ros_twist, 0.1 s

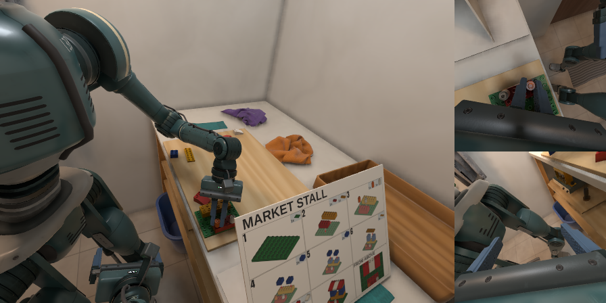R 191 -40 851, -48 77 -42, 87 36 -35, 110. L 394 77 858, -2 -44 -90, -100 6 0, 15. Base. Camera 413 -305 1361, -2 82 -57, 99 8 8

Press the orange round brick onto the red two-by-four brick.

right_twist: {linear: {x: 0.000, y: 0.000, z: 0.000}, angular: {x: 0.00, y: 0.00, z: 0.00}}
right_gripper: {position: 0.110}
left_twist: {linear: {x: 0.000, y: 0.000, z: 0.000}, angular: {x: 0.00, y: 0.00, z: 0.00}}
left_gripper: {position: 0.030}
cmd_vel: {linear: {x: 0.000, y: 0.000}, angular: {z: 0.00}}
